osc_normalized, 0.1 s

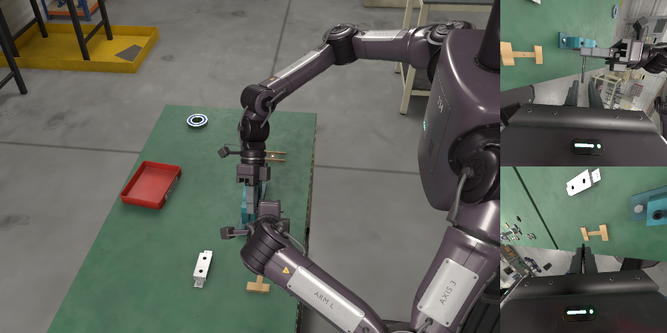R 517 -48 175, -3 58 -81, -22 -80 -56, 5. L 458 33 238, 8 -81 -58, 3 -58 81, 18. Base. Camera 352 802 1076, 14 -74 -66, -99 -15 -4

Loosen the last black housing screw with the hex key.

[0.000, 0.000, 0.000, 0.000, 0.000, 0.000, 0.99, 0.012, -0.075, -0.053, 0.000, 0.000, 0.000, 0.68, 0.000, 0.000, 0.000]
